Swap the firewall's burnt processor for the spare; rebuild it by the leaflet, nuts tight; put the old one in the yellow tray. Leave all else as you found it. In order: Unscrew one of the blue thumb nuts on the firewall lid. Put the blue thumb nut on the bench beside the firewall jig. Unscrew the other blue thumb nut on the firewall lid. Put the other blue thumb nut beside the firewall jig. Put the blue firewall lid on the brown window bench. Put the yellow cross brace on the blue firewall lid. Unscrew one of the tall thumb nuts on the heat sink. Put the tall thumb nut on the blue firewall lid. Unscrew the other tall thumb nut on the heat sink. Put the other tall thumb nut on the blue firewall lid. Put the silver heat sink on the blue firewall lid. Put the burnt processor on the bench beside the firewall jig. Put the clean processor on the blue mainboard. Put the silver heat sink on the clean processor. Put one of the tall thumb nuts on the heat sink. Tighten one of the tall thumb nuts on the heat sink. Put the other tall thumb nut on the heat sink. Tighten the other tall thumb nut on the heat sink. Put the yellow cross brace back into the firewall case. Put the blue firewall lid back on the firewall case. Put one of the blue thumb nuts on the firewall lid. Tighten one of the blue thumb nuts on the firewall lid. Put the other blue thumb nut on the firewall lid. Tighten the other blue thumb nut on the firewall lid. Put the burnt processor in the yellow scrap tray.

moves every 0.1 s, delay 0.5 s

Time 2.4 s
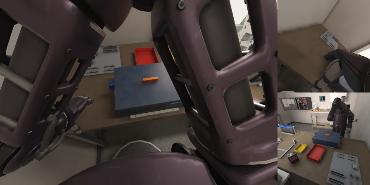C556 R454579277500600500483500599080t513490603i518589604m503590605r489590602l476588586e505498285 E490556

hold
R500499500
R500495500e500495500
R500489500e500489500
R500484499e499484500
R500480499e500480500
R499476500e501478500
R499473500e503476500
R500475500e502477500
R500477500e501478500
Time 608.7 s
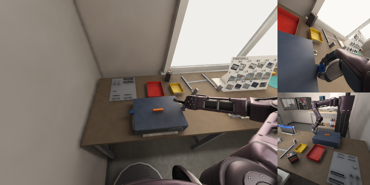C548 R578640338500600500573500568018t512523604i520554605m505553605r492533551l483533546e604561283 E488548

R500499501499557500500r499501499l500501499e464490526
R499499501500548500500e473494518
R499499501501526500500
hold
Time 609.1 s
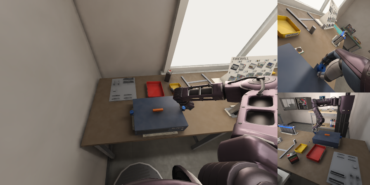C548 R578640338500600500600500503018t512523604i520554605m505553605r492533549l482533544e590554300 E488548

R499499501500501501500t504516495r500501499l500501500
hold
hold
R500499500t502509498i499496499m500496498
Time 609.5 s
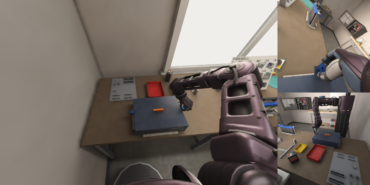C548 R578640338501600500583499444018t511523604i520554605m505553606r491534548l482534543e580551307 E488548

R500499500500496501500t500501500i500499500m500499500
R500499501500477501500t500498500i500502500m500502500
R500499500501456500500t500496500i500504500m500504500
R500499499501446500500t500496500i500505500m500504500
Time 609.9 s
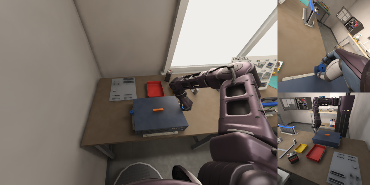C548 R578640338501600500582499443018t512523604i520554605m505553606r491535547l482535543e580551307 E488548

R499500499500444500500i500503500
R498500499500444501500t500499500m500503500r500500501l500498502e536508470
R498500499500443501500t501501500r500499505l500499502e545517458
R499500499500443500500m500501499r500499504l501499505
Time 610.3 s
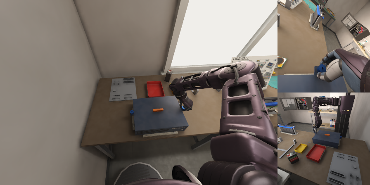C548 R579640338500600500596500472023t512520605i520556605m505556606r491535547l482535543e583549305 E488548

R500499499501444500500l500500503
R499499499501443501500r500500502
R500499500501445500500l500500501
R501499500501452500500r500500502l500500501
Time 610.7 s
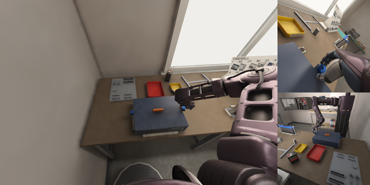C548 R578640338499600499586501551029t512518605i520559605m505560606r492534549l482534545e597551293 E488548

R501500500500460500500r500500502l500500501
R501500500500465501500l500500501
R500499501501476501500r500500502
R500498501501489500500l501500501
